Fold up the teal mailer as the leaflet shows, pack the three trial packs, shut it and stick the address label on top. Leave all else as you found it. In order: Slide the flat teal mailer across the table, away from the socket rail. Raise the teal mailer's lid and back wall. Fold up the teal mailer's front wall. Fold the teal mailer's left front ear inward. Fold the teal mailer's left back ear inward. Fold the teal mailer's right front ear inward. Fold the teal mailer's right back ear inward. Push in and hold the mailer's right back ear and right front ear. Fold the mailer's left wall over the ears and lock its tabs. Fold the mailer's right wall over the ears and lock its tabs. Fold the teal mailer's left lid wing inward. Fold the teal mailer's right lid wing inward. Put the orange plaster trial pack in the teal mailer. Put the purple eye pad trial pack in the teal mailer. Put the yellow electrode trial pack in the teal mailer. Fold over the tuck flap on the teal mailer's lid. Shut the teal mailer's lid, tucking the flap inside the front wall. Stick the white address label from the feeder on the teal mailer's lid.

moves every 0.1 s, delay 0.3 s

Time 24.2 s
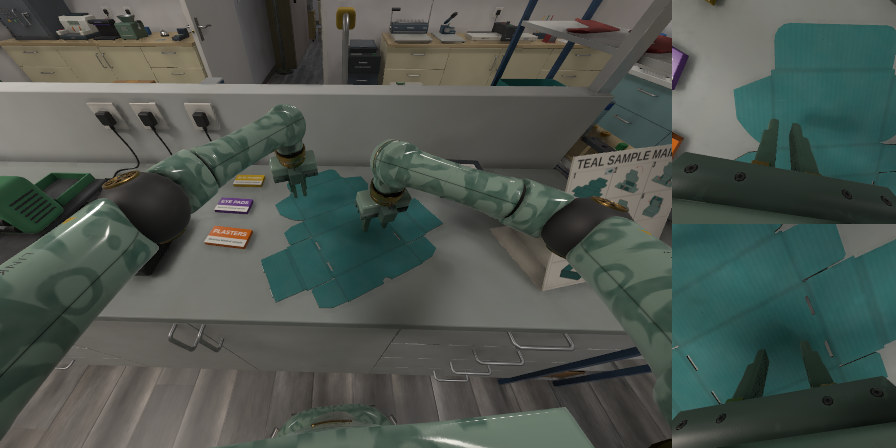C549 R525612348496599515597501525042e591562304 L476611374501599515597495525015e443551301 E495549

R500505499 L500507500
R500504499 L500505500
R500505499 L501504500
hold
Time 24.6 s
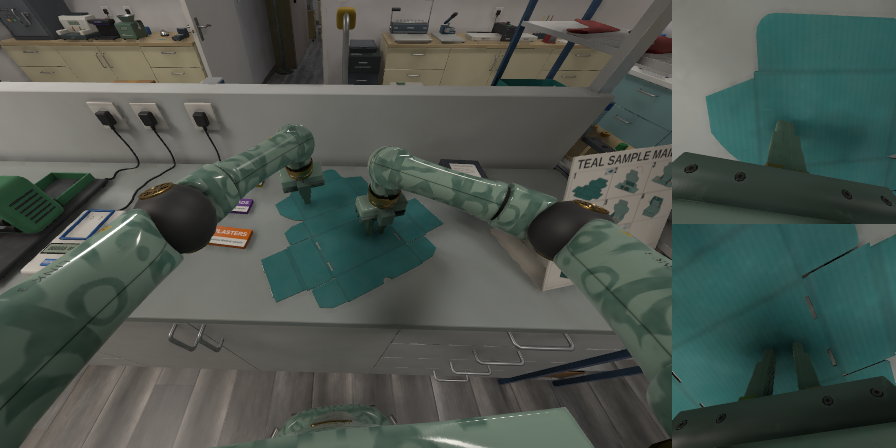C549 R526618348498600507597500525024e588564304 L479619377502598518597494524000e450554300 E495549

hold
hold
L500503501504500499500
L500503500506501499500
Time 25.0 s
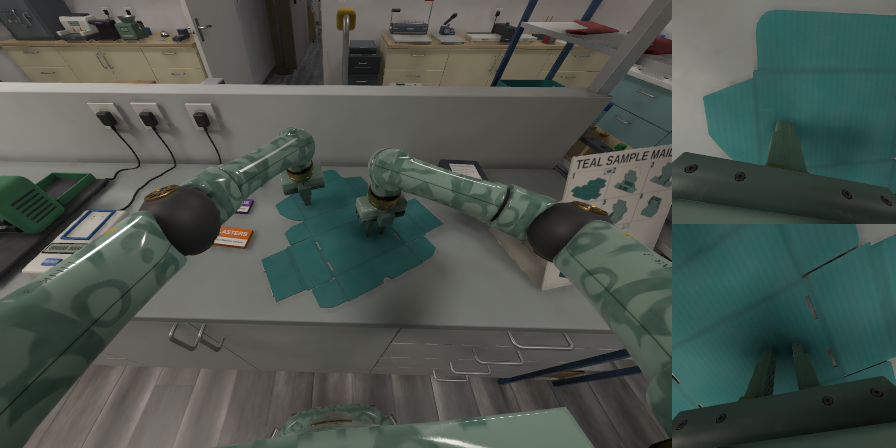C549 R526618349498600507597500525023e589565305 L479620377502598519597494524000e451555301 E495549

R496505495 L499504500505501499500
R493505490499501500500
R488505484499501500500 L498504500
R484505480499501500500 L498504500499501500500
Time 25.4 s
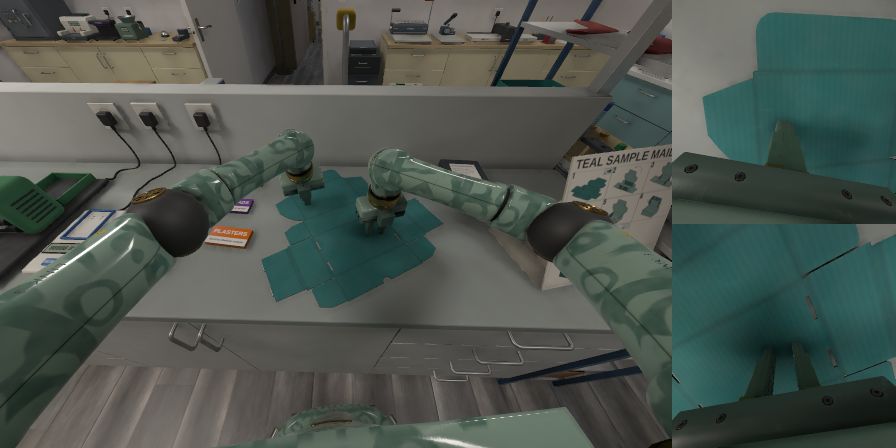C549 R526618349498600507597500525023e589565305 L479620377502597524597492523000e445557301 E495549

R482505477499501500500
R481505477499501500500 L499504500499501500500
R480504478 L499505499499501500500
R480504478499501500500 L499504498499501500500
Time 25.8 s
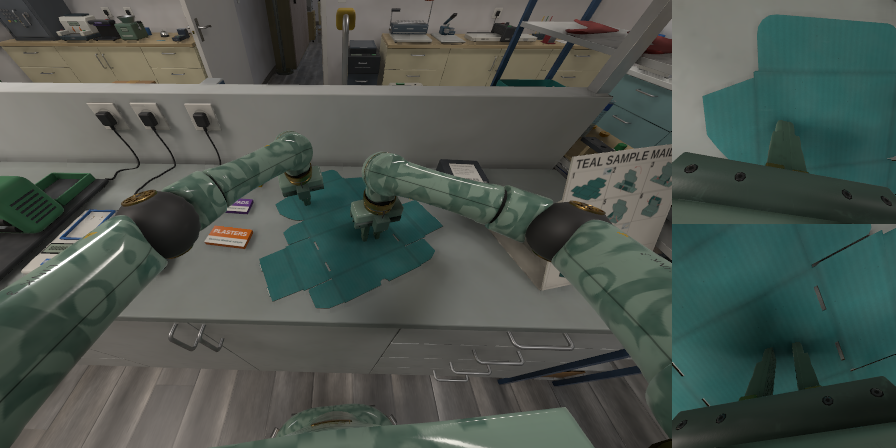C549 R523618344498600507597500523023e588565305 L479620377503597525597491522000e442557301 E495549

R480504478e488506501 L500504498498501501500
R479504479499501500500 L500504497498501501500
R479504479 L501504496498501501500
R479504481499501500500 L502504496497501501500
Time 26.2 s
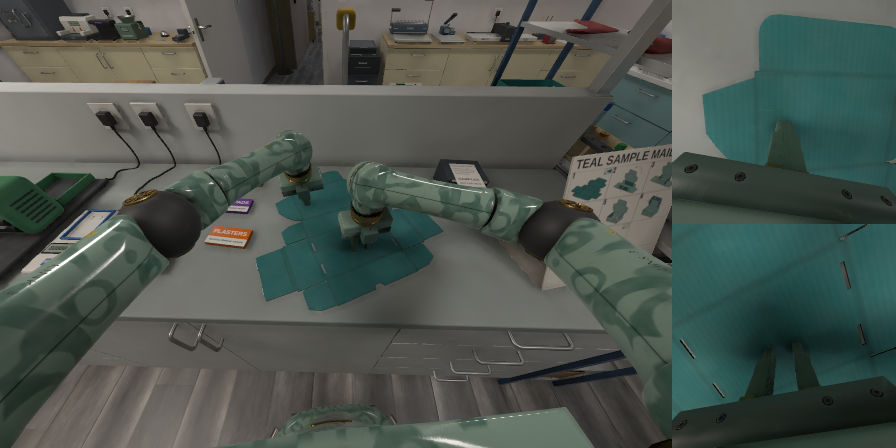C549 R515618335498600507598500522023e585565306 L479620377503597524597492521000e443557301 E495549

R483504484 L502504496
R487504488 L502504496498501500500
R492504493
hold
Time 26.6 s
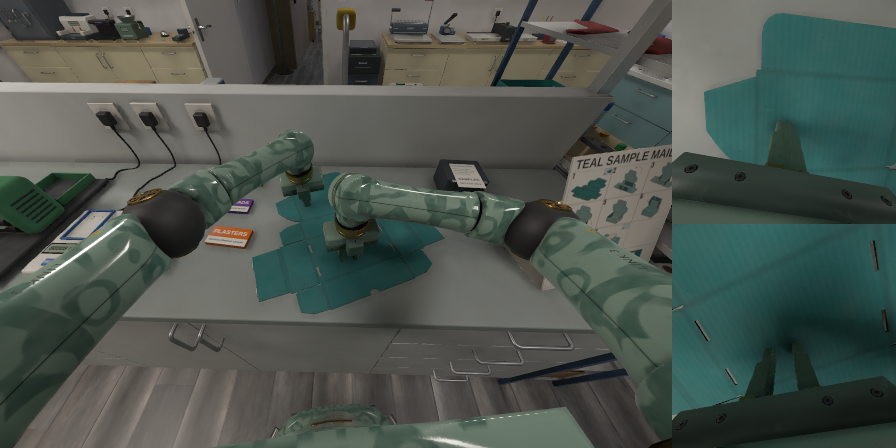C549 R506618327499600507598500520023e578566307 L479620376502598520598494519000e446556301 E495549

hold
R499504498
hold
R499503498 L500504498501500499500
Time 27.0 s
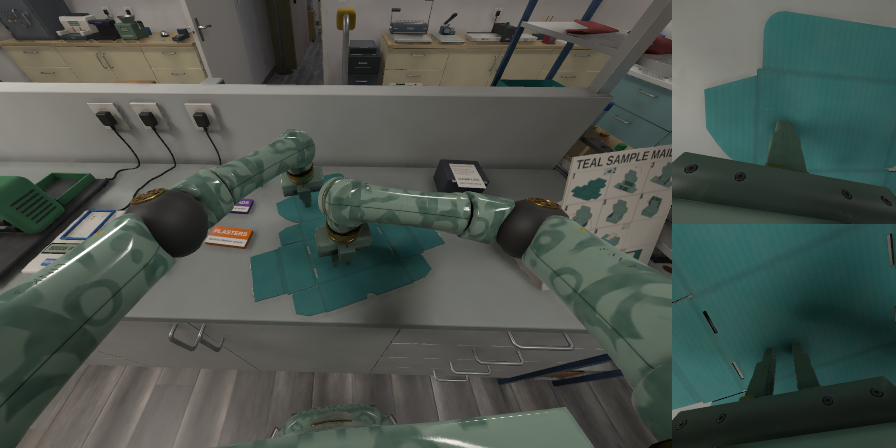C549 R504618325499600507598500520023e577566307 L479620375502598519598495519000e446556301 E495549

R495502496
R487502493 L499505498
R478502490 L498505497499499500500
R468502487500499500500 L496505496498499500500
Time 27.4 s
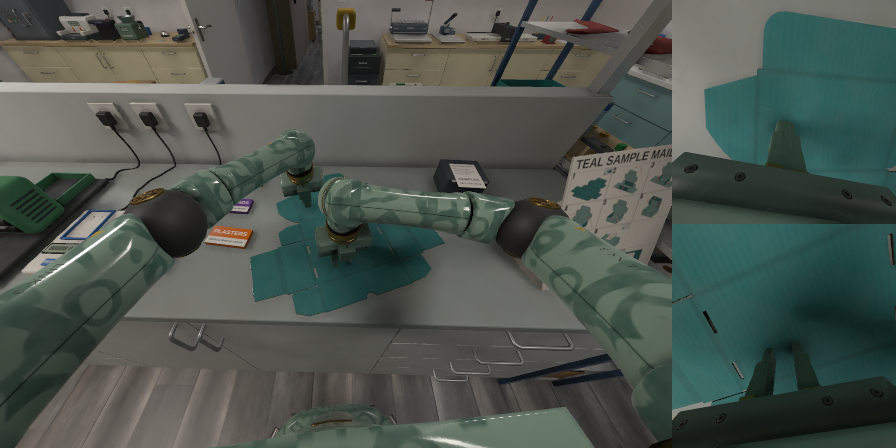C549 R504618325499600507598500520023e576566307 L479620375502598520598494519000e444557301 E495549

R461502486 L495505496497499500500
R458502487e461505499 L494505495497499501500
R462502488500499500500 L495505495497499501500
R469502492 L496505495497499501500
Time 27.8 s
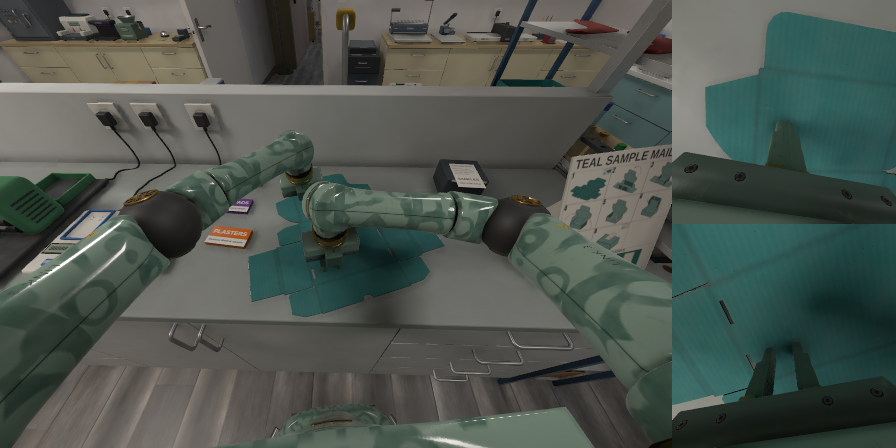C549 R496618321499600506598500521023e569565309 L479620374502598520598494519000e443557301 E495549

R480502496 L496505496
R491502499
R497502500500500501500 L498504499499499500500
L499504499
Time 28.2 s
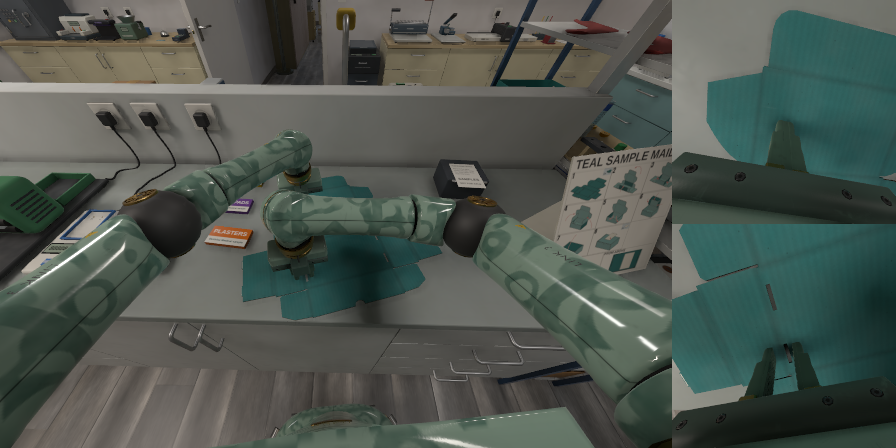C549 R481618316499600506598499522023e554566308 L478620373501599516598495521000e443557301 E495549

hold
hold
hold
hold
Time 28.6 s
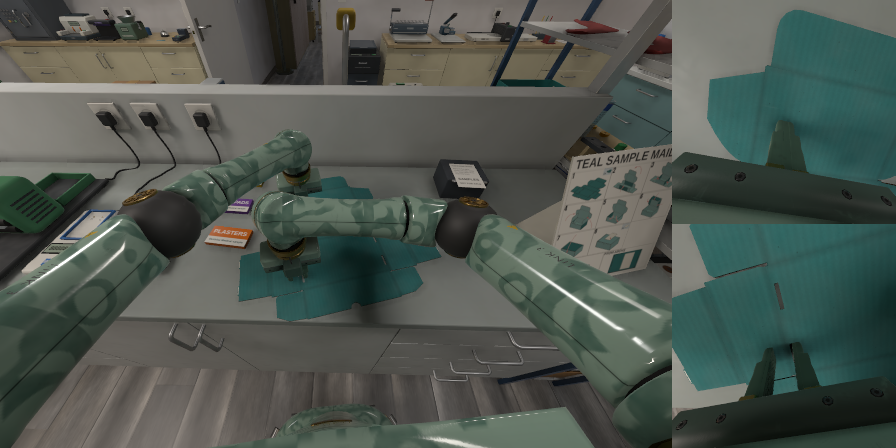C549 R478618315498600506598500522023e552566308 L477620372501599515598496522000e443557301 E495549

hold
hold
hold
hold
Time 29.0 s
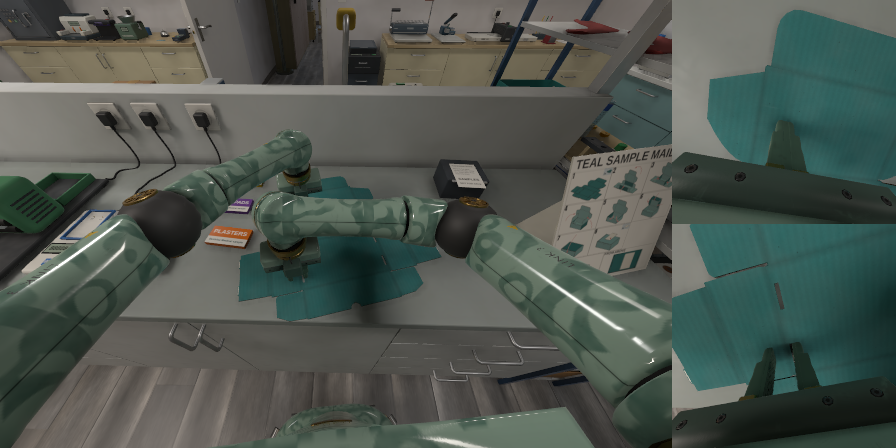C549 R478618315498600506598500522023e552566308 L477620372501599515598496522000e443557301 E495549

hold
hold
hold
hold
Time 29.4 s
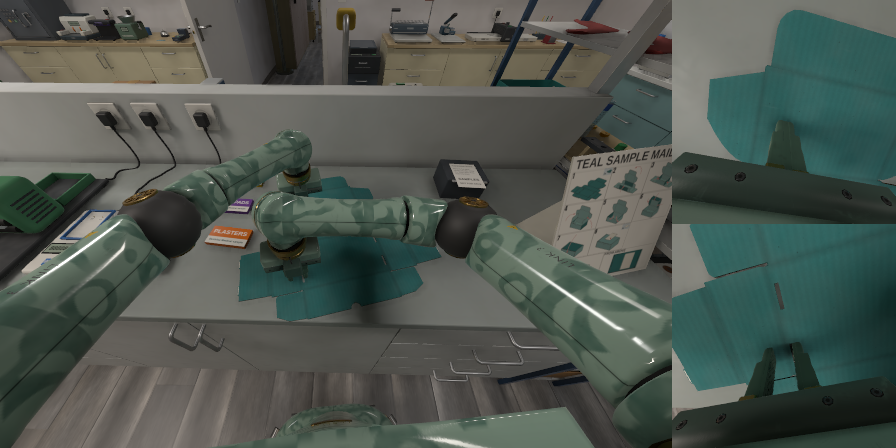C549 R478618315498600506598500522023e552566308 L477620372501599515598496522000e443557301 E495549

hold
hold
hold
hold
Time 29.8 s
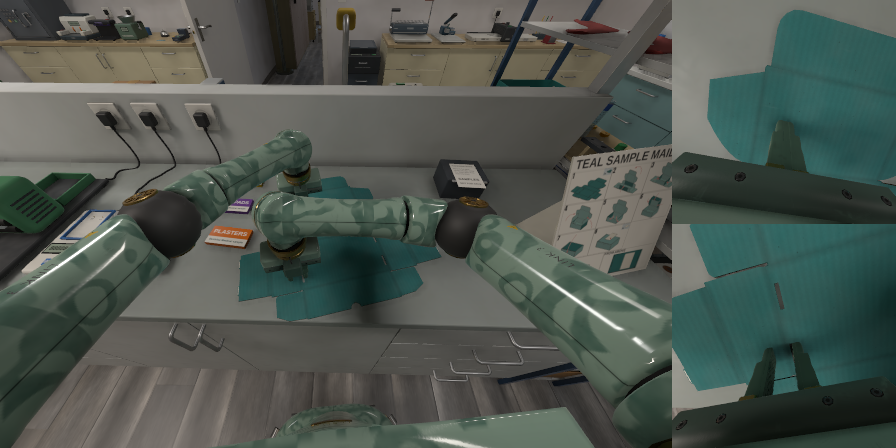C549 R478618315498600506598500522023e552566308 L477620372501599515598496522000e443557301 E495549

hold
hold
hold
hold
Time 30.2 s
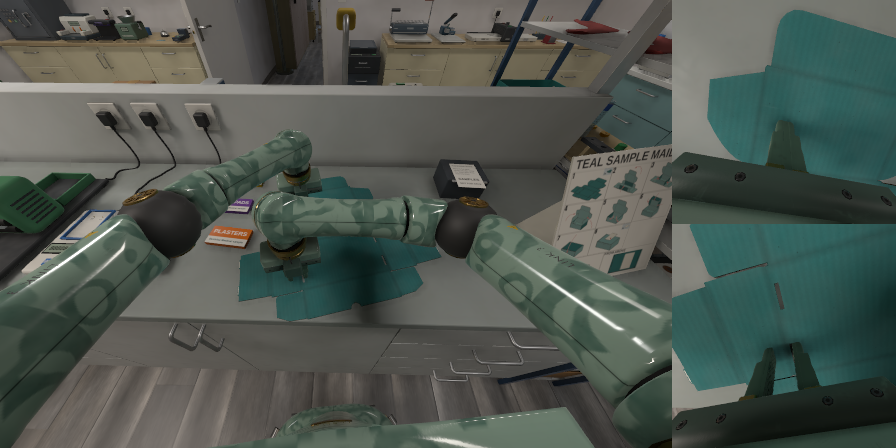C549 R478618315498600506598500522023e552566308 L477620372501599515598496522000e443557301 E495549

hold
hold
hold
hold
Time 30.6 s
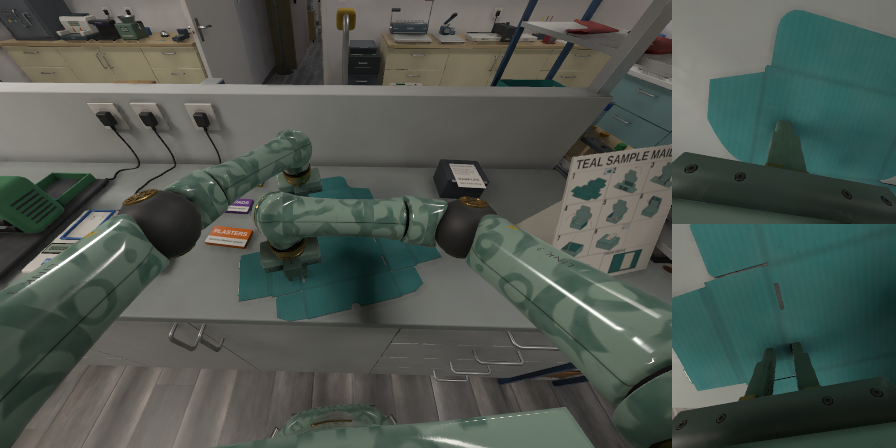C549 R478618315498600506598500522023e552566308 L477620372501599515598496522000e443557301 E495549

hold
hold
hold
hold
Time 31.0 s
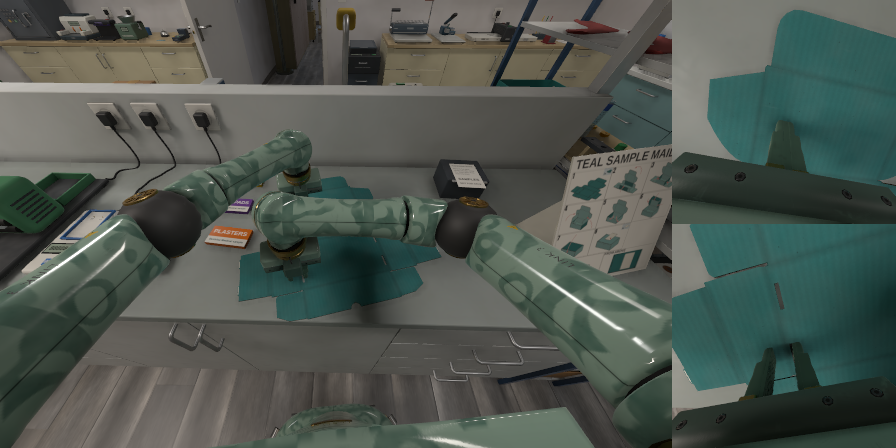C549 R478618315498600506598500522023e552566308 L477620372501599515598496522000e443557301 E495549

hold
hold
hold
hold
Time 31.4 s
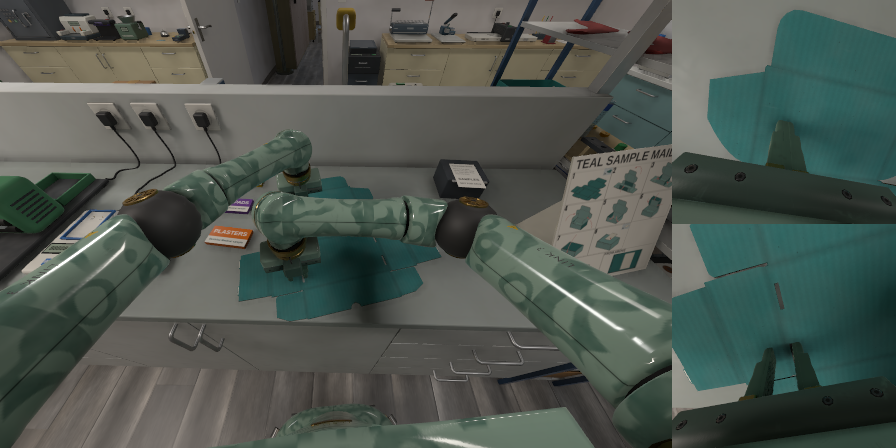C549 R478618315498600506598500522023e552566308 L477620372501599515598496522000e443557301 E495549

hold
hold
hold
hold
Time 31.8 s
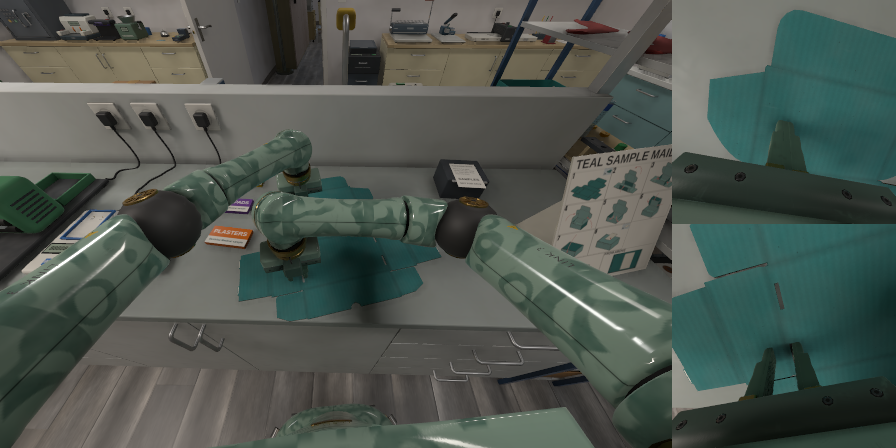C549 R478618315498600506598500522023e552566308 L477620372501599515598496522000e443557301 E495549

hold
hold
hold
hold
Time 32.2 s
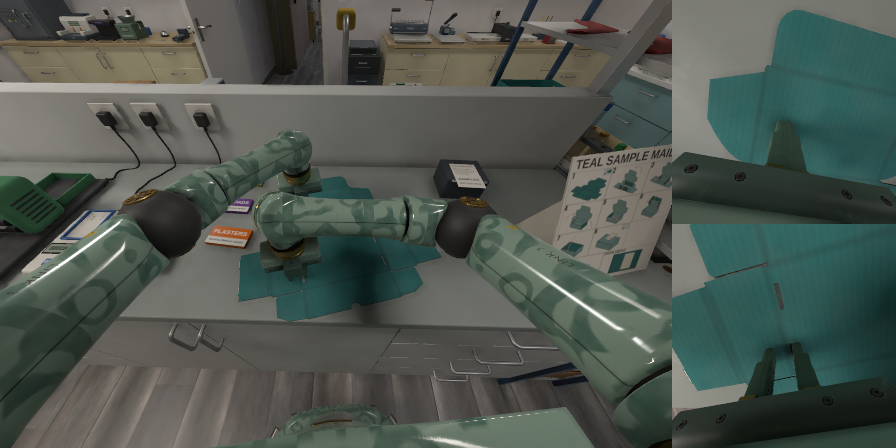C549 R478618315498600506598500522023e552566308 L477620372501599515598496522000e443557301 E495549

R500493501 L499496499
R503485502502500501519 L496487498
R521482506511500503500 L480483498498500501500
R541484508520499504528 L463485496496500501500e471491500
